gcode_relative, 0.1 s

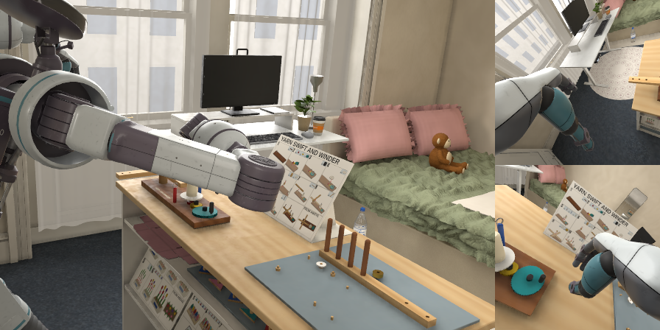R 627 -177 161, 8 2 -100, 98 -17 7, 37, tips 22 29 154, 33 86 155, 9 87 154. L 453 576 381, 0 0 -100, -82 -57 0, 119, tips 21 14 152, 30 -130 154, 6 -130 154. Base. Camera -526 -1398 755, 68 67 -29, 71 -70 7

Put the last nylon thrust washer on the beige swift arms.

T1 G91 G1 X1.9 Y-24.1 Z-3.2 A0.1 B0.6 C-3.5 S37.7
